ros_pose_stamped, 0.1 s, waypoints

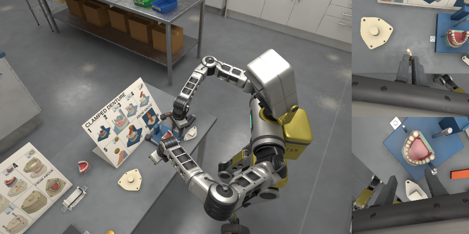R 455 -50 96, 9 7 -99, 63 -78 0, 56. L 508 163 174, 35 -25 -91, -57 -82 0, 8. Base. Camera 326 665 1087, 12 -63 -77, -98 -17 -1
right_pose: {position: {x: 0.4549, y: -0.0496, z: 0.0956}, orientation: {x: -0.941, y: -0.335, z: -0.053, w: 0.020}}
right_gripper: {position: 0.0563}
left_pose: {position: {x: 0.5079, y: 0.1632, z: 0.1737}, orientation: {x: 0.931, y: -0.292, z: 0.207, w: 0.067}}
left_gripper: {position: 0.0077}
base: {forward: 0.0000, left: 0.0000, turn_left: 0.000}

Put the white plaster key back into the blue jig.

right_pose: {position: {x: 0.4282, y: -0.0670, z: 0.0904}, orientation: {x: -0.984, y: -0.140, z: -0.105, w: 0.014}}
left_pose: {position: {x: 0.5080, y: 0.1634, z: 0.1736}, orientation: {x: 0.931, y: -0.293, z: 0.208, w: 0.067}}
left_gripper: {position: 0.0002}
